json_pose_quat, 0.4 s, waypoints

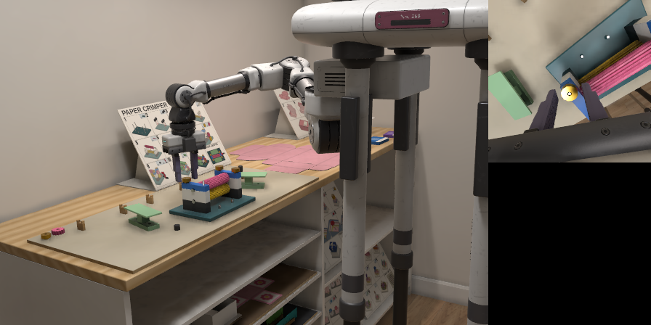R 652 78 979, -1 0 -100, -41 -91 0, 38. Base. Camera -369 1233 1381, 56 -79 -23, -82 -57 -4
{"arm": {"position": [0.652, 0.078, 0.979], "rotation": [0.002, 0.978, -0.211, -0.002], "gripper": 0.038}, "base": [0.000, 0.000, 0.000]}

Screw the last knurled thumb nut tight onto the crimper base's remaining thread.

{"arm": {"position": [0.652, 0.078, 1.016]}}
